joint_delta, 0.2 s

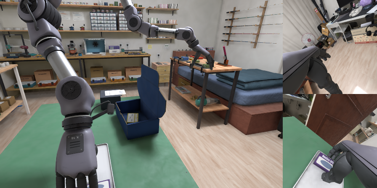R joints -10 29 50 -14 -25 82, 278 -628 26, 0 0 -100, 48 -88 0, 52, tips 15 13 124, 24 80 125, 5 80 126, -14 80 122, -35 81 109. L joints 21 -12 64 -15 -48 7, 600 165 163, 0 0 -100, -100 0 0, 96, tips 15 12 123, 26 -105 124, 5 -106 125, -16 -106 122, -40 -102 103. Torso joints 720. Base. Camera 447 -854 358, -20 91 -36, 98 22 0

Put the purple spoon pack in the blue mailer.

R485497520490491514499t500500500i500499500r500500500l500499500 B500500500
